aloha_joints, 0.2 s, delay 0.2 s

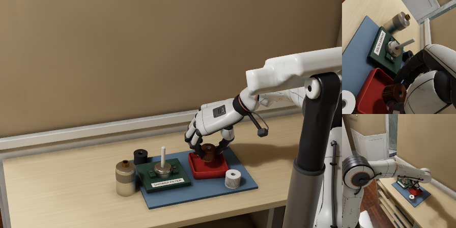R joints 1 13 105 33 58 -135, 644 112 87, 33 -4 -94, 13 99 0, 37, tips 22 38 176, 30 97 178, 6 97 178, -17 92 173, -39 96 155. Torso joints 426. Base. Camera -756 547 1095, 84 -19 -52, -20 -98 3
[0.026, 0.235, 1.828, 0.576, 1.016, -2.349, 0.27, 0.022, 0.038, 0.176, 0.030, 0.097, 0.178, 0.006, 0.097, 0.178, -0.017, 0.092, 0.173, -0.039, 0.096, 0.155, 0.426, 0.000, 0.000, 0.000]

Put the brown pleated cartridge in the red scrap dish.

[0.033, 0.249, 1.848, 0.604, 0.995, -2.381, 0.17, 0.023, 0.051, 0.173, 0.029, 0.089, 0.176, 0.006, 0.093, 0.176, -0.018, 0.093, 0.173, -0.039, 0.096, 0.155, 0.426, 0.000, 0.000, 0.000]
